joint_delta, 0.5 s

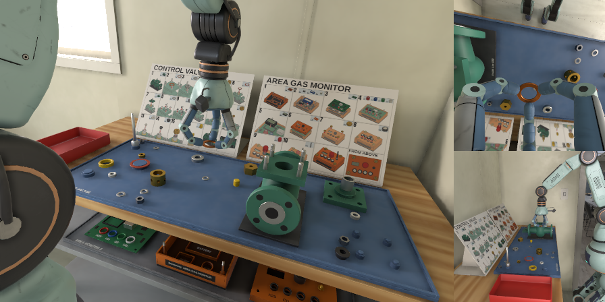R joints 5 7 117 2 48 -77, 385 -28 1012, 0 1 -100, 32 95 1, 33, tips 0 -26 132, 21 12 133, -21 12 133. Torso joints 270. Base. Camera -106 -242 1238, 86 30 -41, 36 -93 6

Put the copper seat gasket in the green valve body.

R653535402519567413485t500503499i495498498m505498498 B500500500
